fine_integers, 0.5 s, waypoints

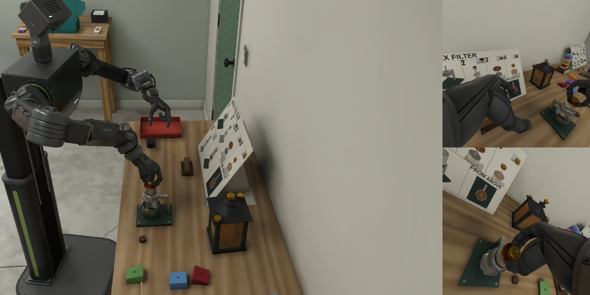R 478 -219 166, -2 0 -100, 99 -15 -2, 28, tips 12 19 104, 20 59 105, 5 60 105, -9 35 50, -18 34 46. L 460 28 253, 0 -71 -71, -100 0 0, 37, tips 12 -5 105, 13 -73 106, 6 -37 62, -8 -33 55, -18 -32 50. Base. Camera 762 -1342 1096, -3 83 -56, 99 9 7
47792,-21865,16604,-23744,-20367,263,2752,1155,1939,10374,1961,5937,10482,548,5965,10483,-852,3452,5009,-1831,3373,4572,46026,2804,25260,17623,-17580,7296,3732,1231,-522,10459,1263,-7342,10565,551,-3686,6198,-810,-3347,5530,-1762,-3238,5037,0,0,0

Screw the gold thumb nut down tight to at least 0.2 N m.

47899,-22146,16648,-21200,-23109,33,2856,1283,1829,10474,1967,5979,10487,556,5908,10485,-852,3352,5409,-1781,3285,4905,46061,2833,25251,17633,-17581,7292,3740,1227,-528,10460,1267,-7356,10565,552,-3686,6208,-799,-3344,5533,-1740,-3237,5044,-2,-1,-2
